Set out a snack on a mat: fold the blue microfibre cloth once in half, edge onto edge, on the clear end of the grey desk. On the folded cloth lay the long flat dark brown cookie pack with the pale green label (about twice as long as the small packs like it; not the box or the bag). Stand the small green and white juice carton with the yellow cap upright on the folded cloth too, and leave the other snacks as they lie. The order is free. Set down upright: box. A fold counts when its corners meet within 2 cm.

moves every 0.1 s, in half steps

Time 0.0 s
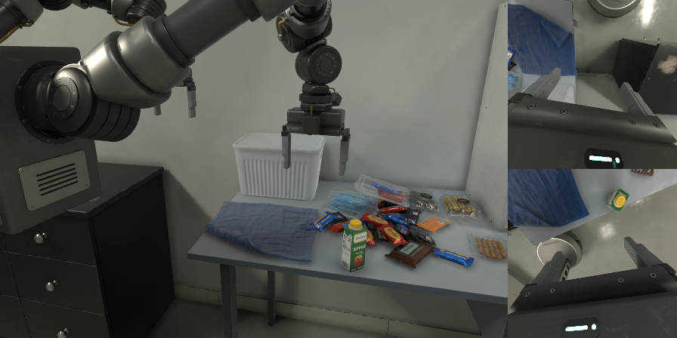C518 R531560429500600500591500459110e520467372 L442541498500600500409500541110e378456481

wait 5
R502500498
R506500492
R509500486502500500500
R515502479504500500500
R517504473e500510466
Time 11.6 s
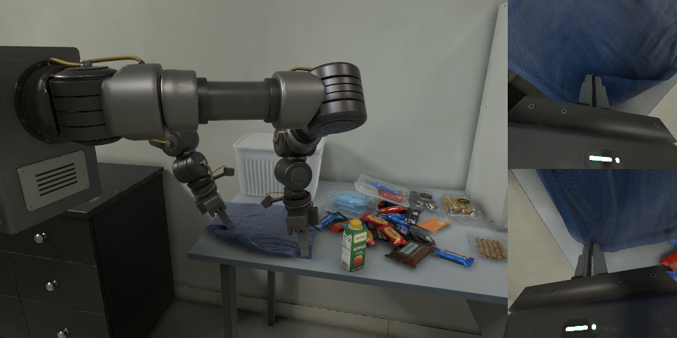C518 R531622445517599496526500596006e533519400 L481620480545588513527500404004e395537492

R502496504 L500492502
R502486508 L498484506
R503472514 L494472510
R503460518500500500495 L493464512
R501462518 L492464510
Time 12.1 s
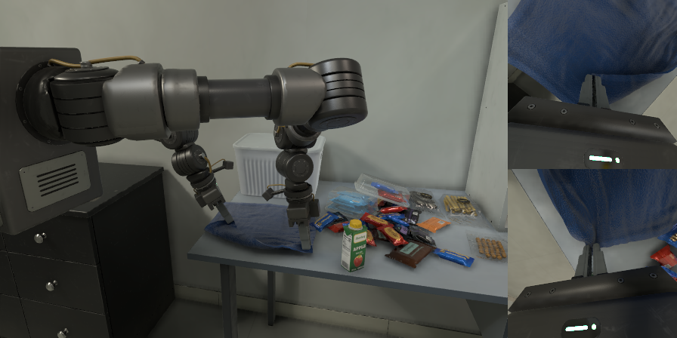C518 R532616447516599496526500596006e533517400 L480615481545588513527500404003e394534494

R503470514 L494472508
hold
R502494502
L500500500
hold
hold
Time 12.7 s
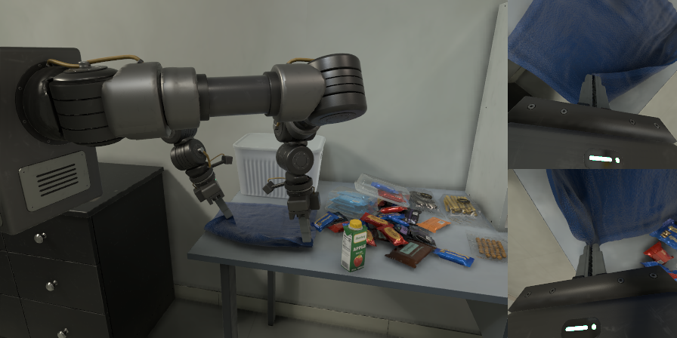C518 R532614448517599496526500596004e533515401 L479612482545588513527500404003e394531495

hold
hold
R500490508 L496490502500496498500
R503476520 L490478504500490496500
R506456538502500502500 L483458511500482496500
R508442550504498502500 L475444517500476494500
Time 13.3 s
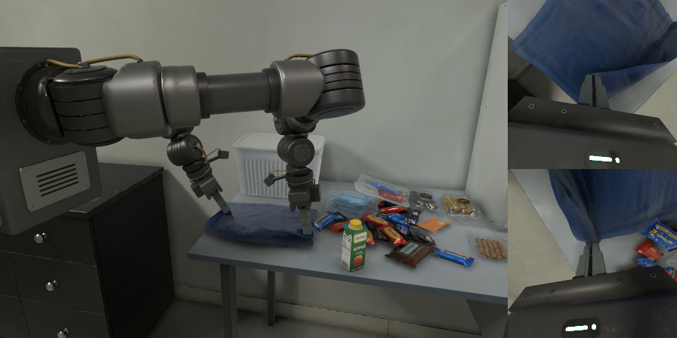C518 R533608453516599497526499596004e533513402 L477607484546587516534499406003e392530497

R511432560504498502500 L469432522500468492500
R511428564504498502500 L467430526500464490500
R511436570504498502500e484458543 L472442535500464492500
R514450575504498504500e478454551 L478462547500464492500
R516474583506496504500e475468561 L489494559500468494500
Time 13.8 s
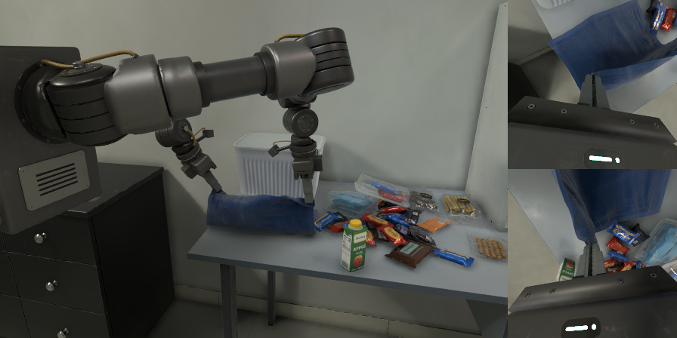C518 R536594469513599500525496597004e529505411 L471594492546584529559495420003e388523502

R518498583e473490565 L499520564500472494500
R516524577504498500500 L509540566500478494500
R515540569504498500500 L511546564500482496500
R513550561504498502500 L511550560500486496500
R513552557 L513550557500486496500
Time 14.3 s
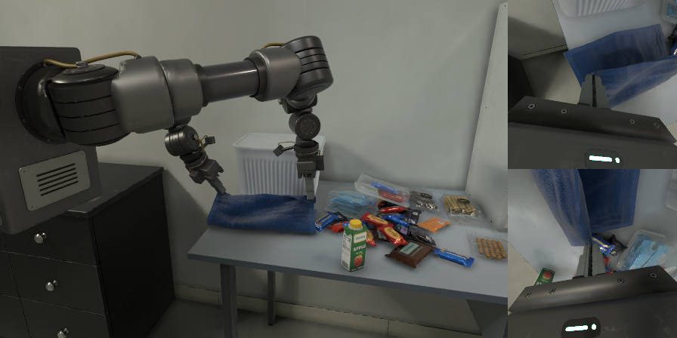C518 R539601486512599503523494597004e523507427 L473603507544583536571493430003e387529503

R513554555504500502500 L513550557502486496500
R513556555504498500500 L513550557502486496500
R513554555504498500500 L511548558500486496500
R511552554 L513546553500486496500
R510542544502500500500 L510538546500488496500
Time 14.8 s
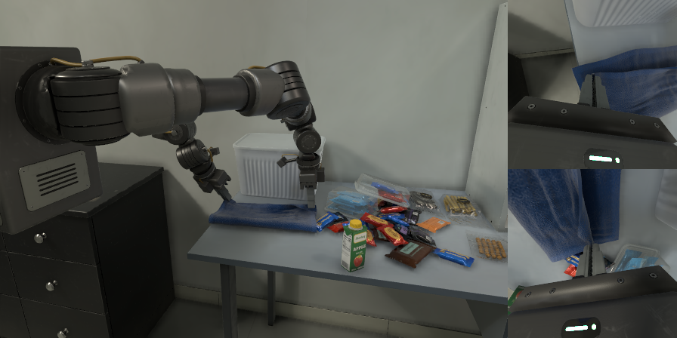C518 R542614499511599505522492597004e514519441 L476615520541582541579491439003e388537500

R508532534 L508528534502492496500
R505516518502500500500 L503514518
hold
hold
hold
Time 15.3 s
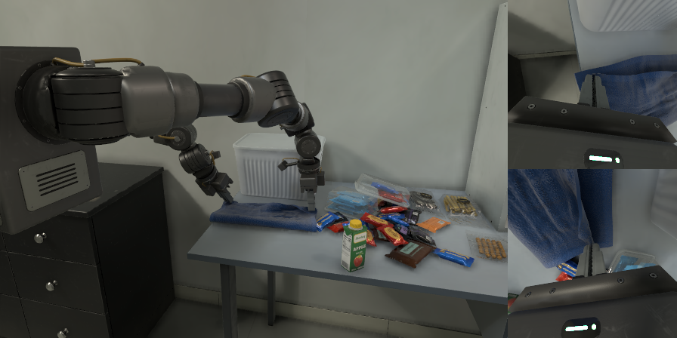C518 R543617502511599506522492597004e509524447 L477618523541581542580490441003e389539498

hold
R500500502 L500500506
R500500502500500500533 L501500512500498500533
R500498502 L501498512
R500496502 L500496506
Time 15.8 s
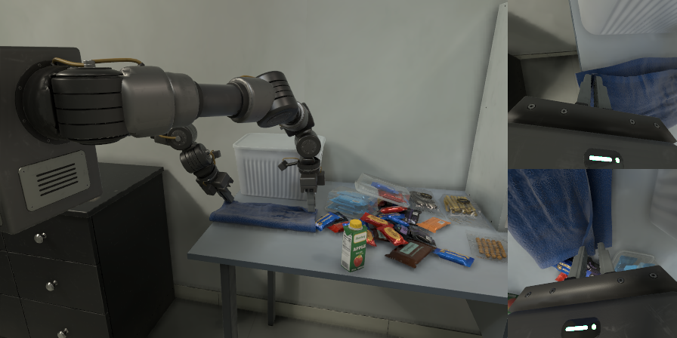C518 R543617503510599506522492597028e509524447 L477618525541581542581490442014e390539498

R500494502 L500494502
R500494502 L500494502
R500494502 L500494502
R500494502 L500492502
R500482500 L498484500
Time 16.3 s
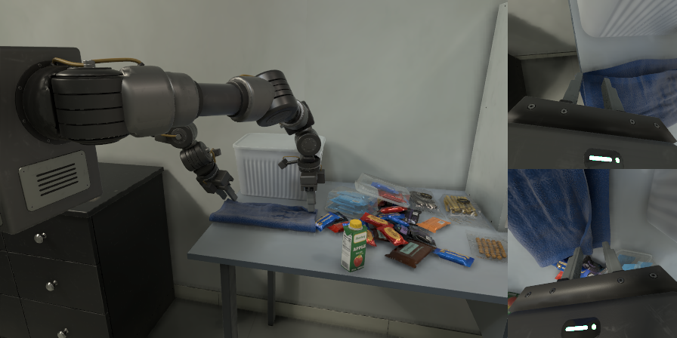C518 R543616503510599506522492597037e508524447 L477616525541581543581490442036e390539498

R500468496500500500529 L496472498
R500446490 L492454496
R499430484502502502500 L486438495
R503412474504510506500 L466426498
R508404460507518512500 L444422501
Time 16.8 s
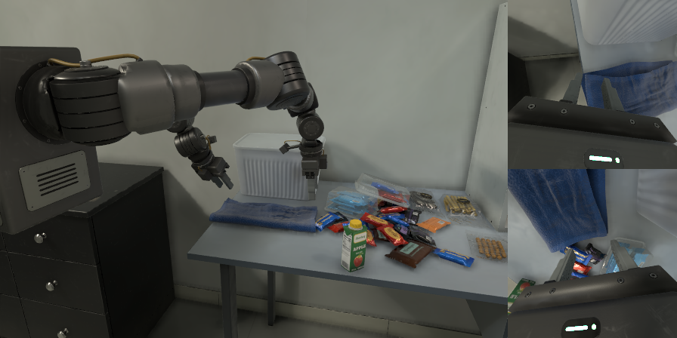C518 R544601499509599508526490596066e514514441 L473603525541581543580490442036e386532503

R515410437507524516500 L428418502
R518428417509526520500 L424416504e439440555
R521454399509530522500 L422416504
R525474389511530521500 L424418504
R524486385511530521500 L422418504e440418535
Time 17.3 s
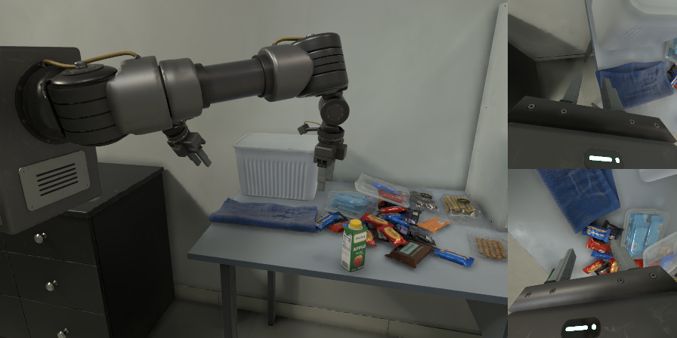C518 R549588478496599515549488587066e528506415 L455584525542580543580490441036e371519516

R524488387511530521500 L424418502e443394525
R524488387509530522500 L426424504498500502500e447392517
R524488387509530522500 L434434501e448408511
R525488389509530520500 L452452502e460436506
R526488387511532519500 L466466502e472460503
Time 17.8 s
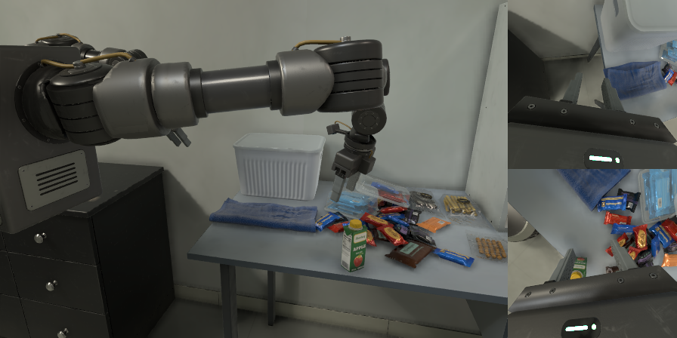C518 R554585452485595526570492571066e534509384 L440568526541581542580490441036e359497520

R526488387511530519500 L482484501e486482501
R527492389511530521500
R521510405509528520500
R518532425507524518500
R512542453505518512500
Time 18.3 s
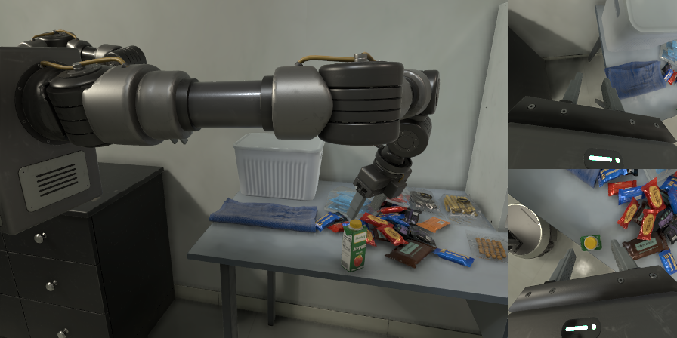C518 R560587429478590538585499553066e532515360 L439567526541581542580490441036e357495521

R507538474502510508500
R502522490
R500508496500502500500
hold
hold
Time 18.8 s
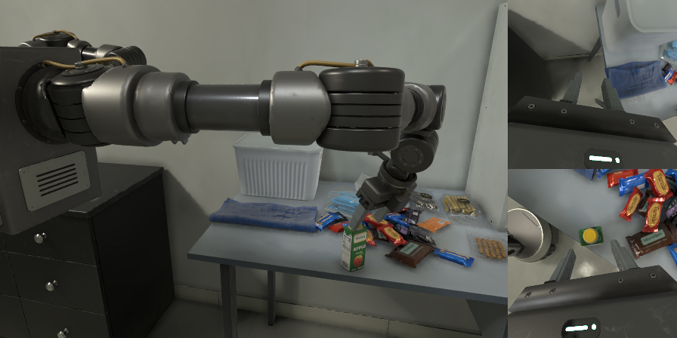C518 R560591427478589539587500550066e532517358 L439567526541581542580490441036e357495521

hold
L508508500500506500464
L518518499502510500500
L532532498502520502500
L546544498502526502500
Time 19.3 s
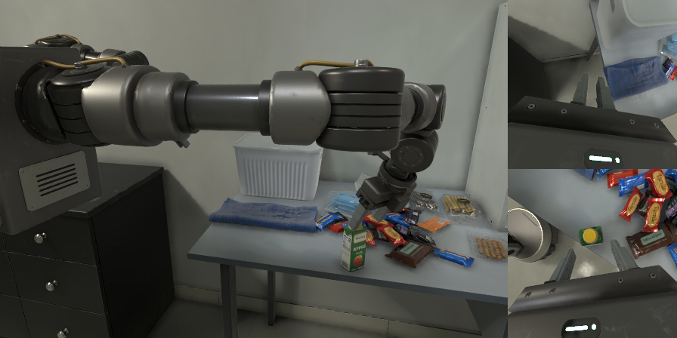C518 R560591427478589539587500550066e532517358 L443571526544581539575491435009e358498521

L558556495502534504500
L566562497504538502500
L566564497504540502500
R500500500 L568566495504542502500
L566564495504542502500
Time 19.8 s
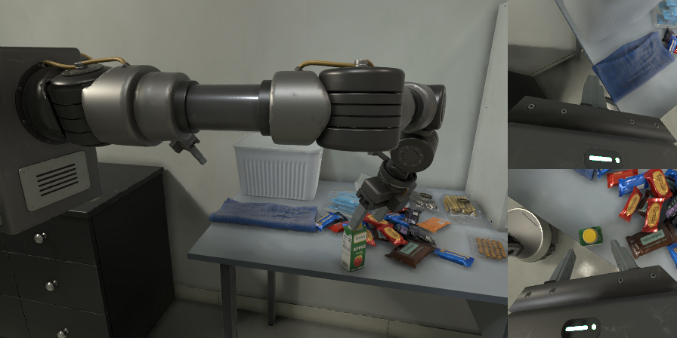C518 R560591427478589539587500550066e532517358 L458586525552581526552495415000e364510520

L566566495504542502500
L566564495504540502500
L568566495504540504500
L566566495504540504500
L564566495504540504500
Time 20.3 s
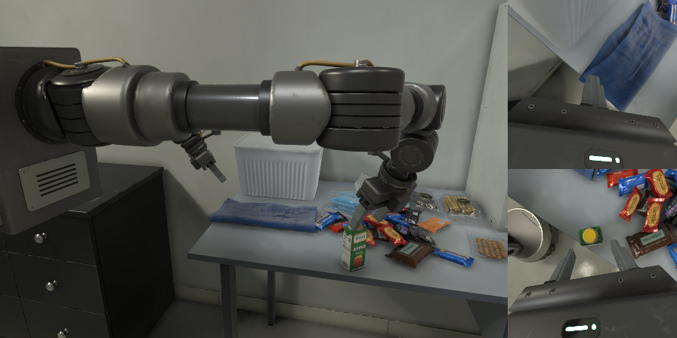C518 R560591427478589539587500550066e532517358 L474601524555583511521499402000e376521513

L554568495502534502500
L542570500502526500500
L522564503
L510556506
L498544506500500500500
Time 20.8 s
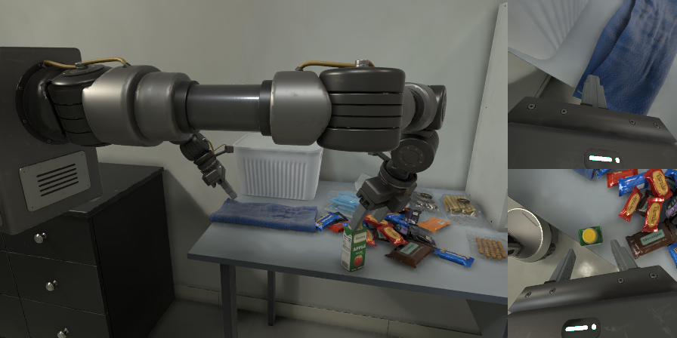C518 R560591427478589539587500550066e532517358 L481616524556583504507500400000e387534502

L492536508
L487520511
L483510511
L479502511
L478502509
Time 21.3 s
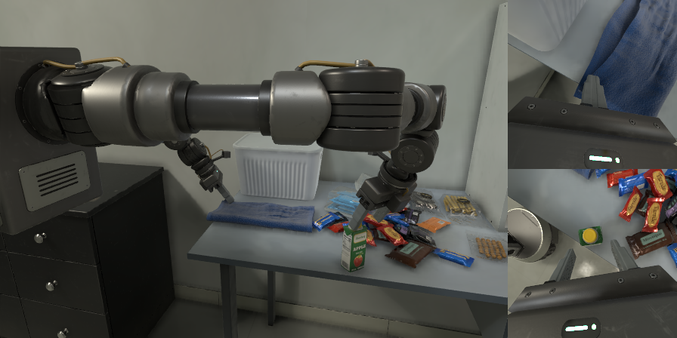C518 R560591427478589539587500550066e532517358 L478620526556583504507500400000e385537503

L479502511
L481502511
L481502511
L482500509
L478494507
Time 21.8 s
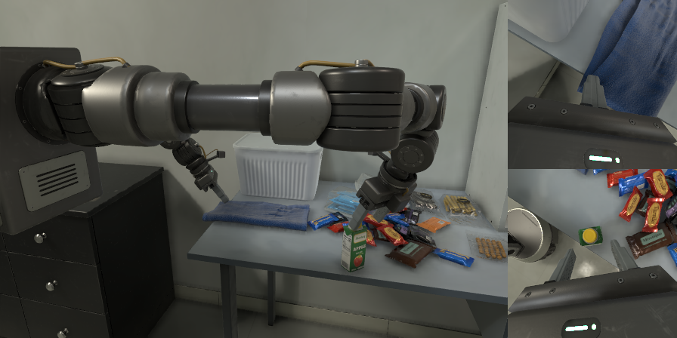C518 R560591427478589539587500550066e532517358 L473620529556583504507500400000e381536507

L476482507
L472468505
L470456503
L462438500
L456422494e448432543
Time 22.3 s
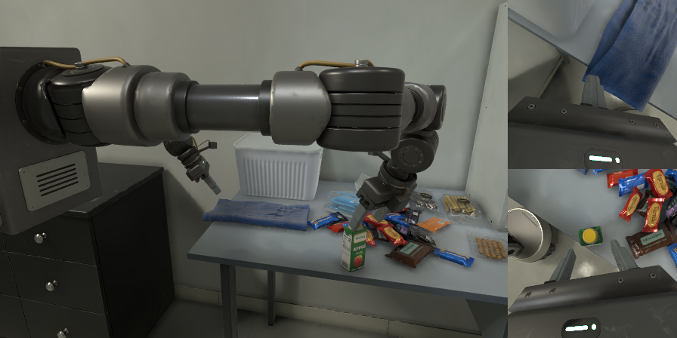C518 R560591427478589539587500550066e532517358 L466611529556583504507500400000e372529515

L448406493e436416541
L443400489
L441394489
L441396489
L445400491
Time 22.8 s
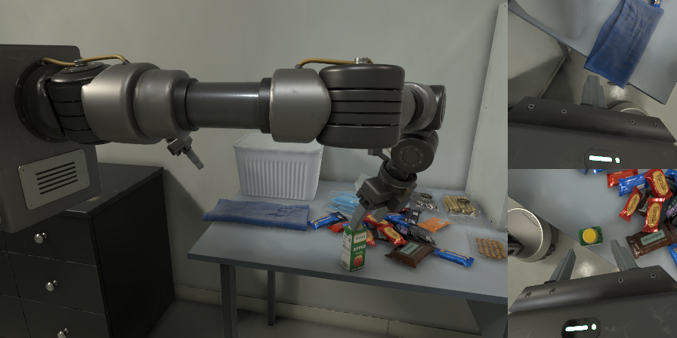C518 R560591427478589539587500550066e532516358 L453587527556583504507500400000e357510523

L451412490
L462432492
L474454495
L488476499
hold
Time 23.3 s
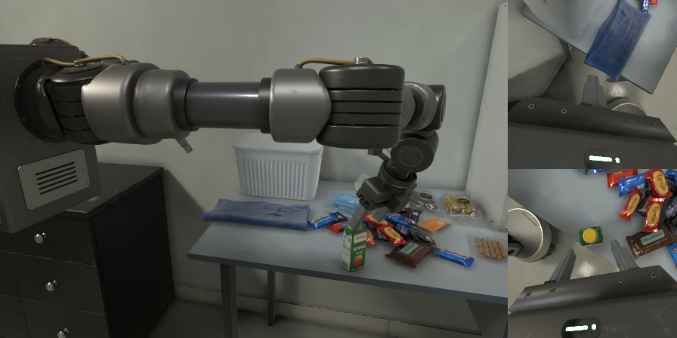C518 R560591427478589539587500550066e532516358 L446574526556583504507500400000e347499525

hold
L500500500
hold
L504504498500502500540
L516512493500502498540
L533528486500504496540
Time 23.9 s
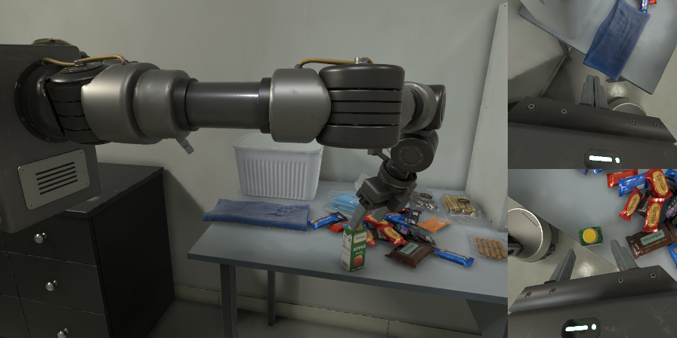C518 R560591427478589539587500550066e532516358 L448576525556583503506500400007e348500525

L553544477500506496540
L571560469500510494540
L584568466500510494500
L590574464502510492500
L592574461502510492500
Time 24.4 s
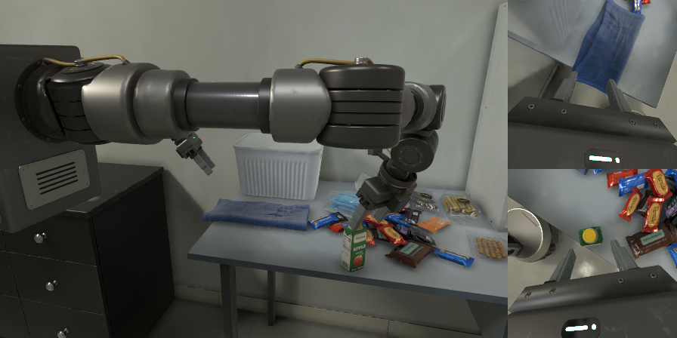C518 R560591427478589539587500550066e532516358 L466591518560580499498500400055e363512521

L590572462500510490500
L590574462500512490500
L584576466500510492500
L573576470502508494500
L553572479502506494500
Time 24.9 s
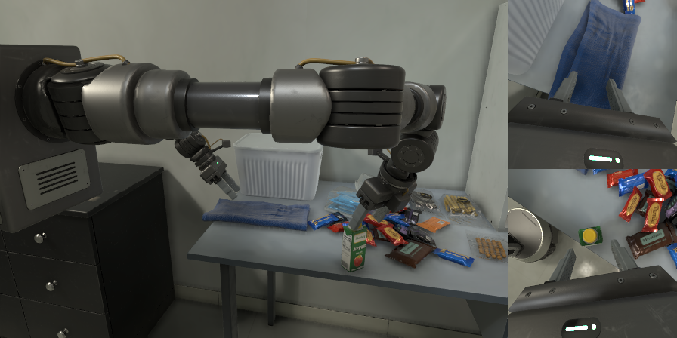C518 R560591427478589539587500550066e532516358 L485608510564576493490500401055e381529508

L529566489
L512558495
L504548500
L506534498
L512518493
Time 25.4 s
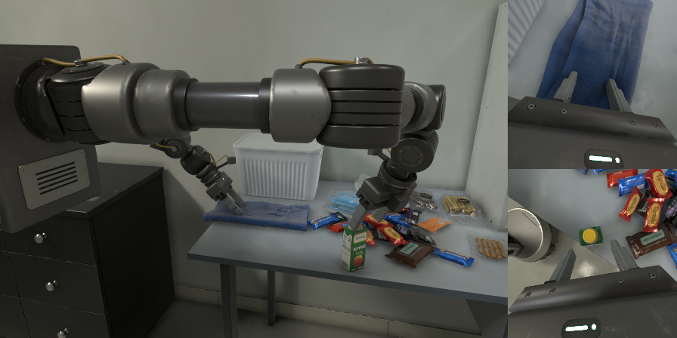C518 R560591427478589539587500550066e532516358 L488620508565575493489500401055e387540500

L517504487
L519500487
L521502487
L521502487
L523500487
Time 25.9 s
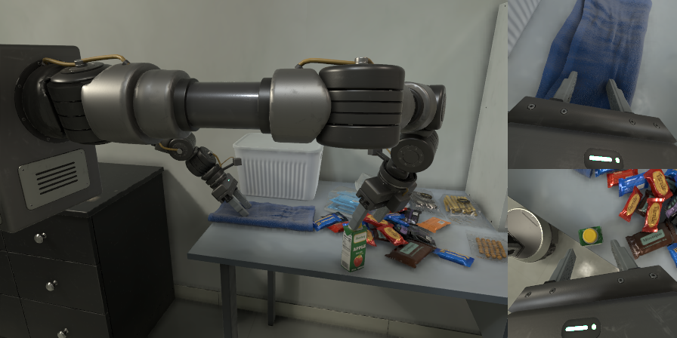C518 R560591427478589539587500550066e532516358 L493620505565575493489500401055e391542495

L521500487e521512469
L515502489e515516475
Le505514488
hold
hold
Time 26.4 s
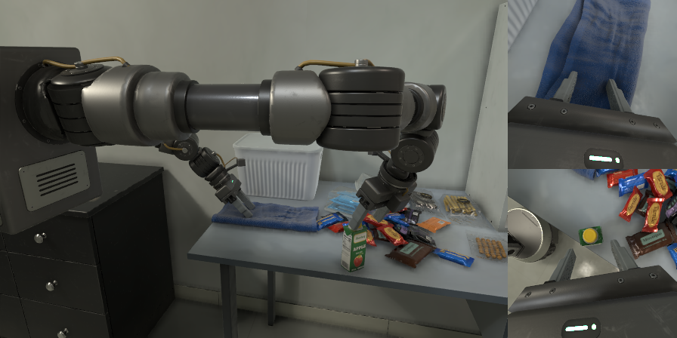C518 R560591427478589539587500550066e532517358 L496620504565575493489500401055e394544490

hold
L500490500
L498476500
L490458506
L477448517
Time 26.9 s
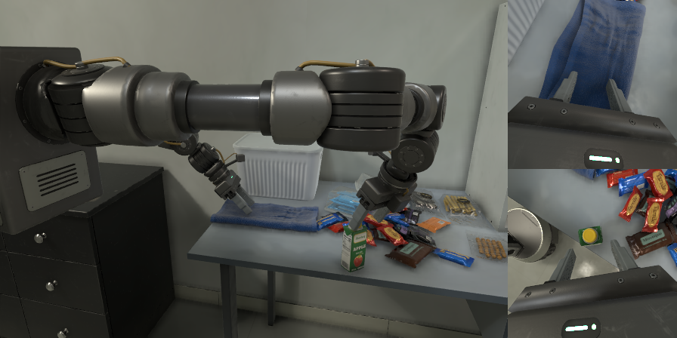C518 R560591427478589539587500550066e532517358 L495615504565575493489500401055e393541493

L454446534
L434452545
L419456554
L419458554
L424460550
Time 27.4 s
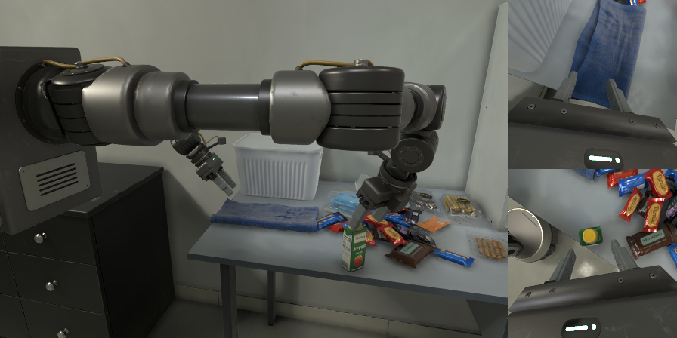C518 R560591427478589539587500550066e532517358 L479604515565575493489501401055e376532512

L436466541
L452474532
L467484522
L483492513
L494496504
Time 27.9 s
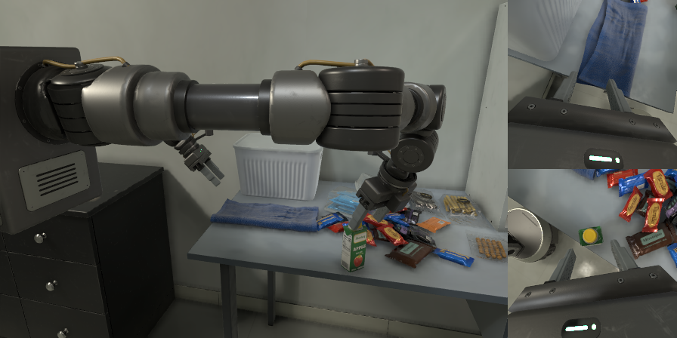C518 R560591427478589539587500550066e532517358 L470599521565575493489500401055e365528519

hold
hold
R496514506 L490492500
R493530512500502500497 L480484503
R487550519 L464470506
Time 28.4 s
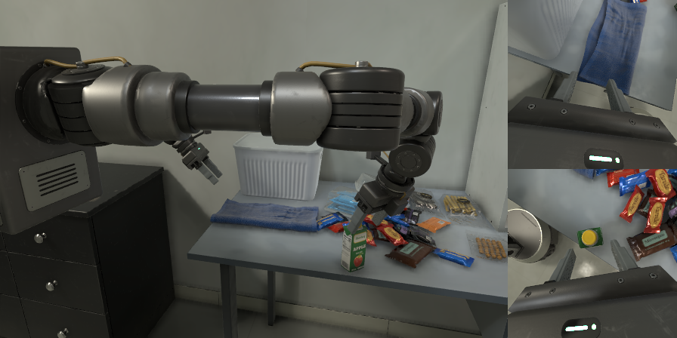C518 R560594428478589539587500549066e532517358 L468597522565575493489500401055e363527520

R483560523500504500500 L452460506
R483562523502504500497 L436446509
R485556521502504500497 L426440510
R489544517500502500497 L422436510
R491534514500500500497 L422434510
